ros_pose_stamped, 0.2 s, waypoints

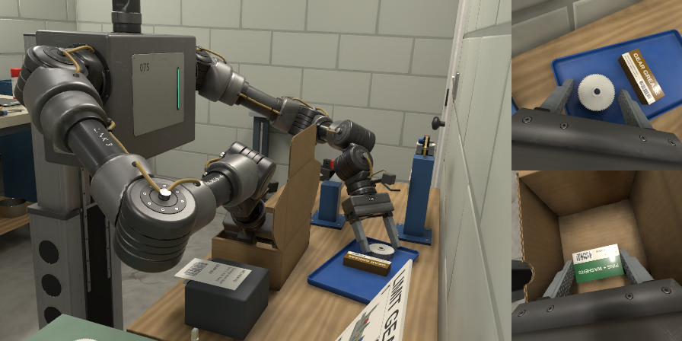R 396 -25 24, 0 57 -82, 100 -1 0, 74. L 640 118 24, 45 -45 -77, -70 -71 0, 76. Base. Camera 708 -949 482, -32 91 -27, 94 35 4
right_pose: {position: {x: 0.3961, y: -0.0247, z: 0.0236}, orientation: {x: -0.676, y: -0.672, z: -0.213, w: 0.213}}
right_gripper: {position: 0.0737}
left_pose: {position: {x: 0.6396, y: 0.1181, z: 0.0241}, orientation: {x: 0.869, y: -0.357, z: 0.316, w: 0.132}}
left_gripper: {position: 0.0760}
base: {forward: 0.0000, left: 0.0000, turn_left: 0.000}

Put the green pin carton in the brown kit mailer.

right_pose: {position: {x: 0.3955, y: -0.0247, z: 0.0235}, orientation: {x: -0.677, y: -0.673, z: -0.210, w: 0.210}}
right_gripper: {position: 0.0887}
left_pose: {position: {x: 0.6397, y: 0.1181, z: 0.0239}, orientation: {x: 0.869, y: -0.357, z: 0.316, w: 0.132}}
left_gripper: {position: 0.0530}
base: {forward: -0.0001, left: 0.0000, turn_left: 0.000}
